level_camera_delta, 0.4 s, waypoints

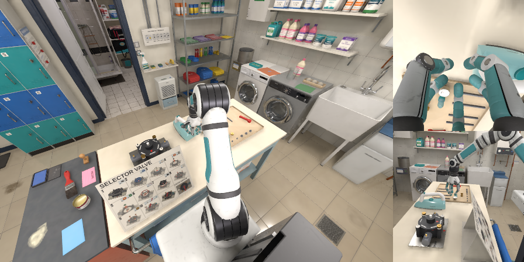R -19 698 699, -1 100 0, 11 0 99, 38, tips 0 -27 146, 26 -8 147, 16 22 146, -16 22 147, -26 -9 146. Base. Head -33 44. Camera 856, 0 70 71, 100 0 0

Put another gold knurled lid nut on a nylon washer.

R587506518500448500501i500500500m499500499r500500500l500500500 B500500500
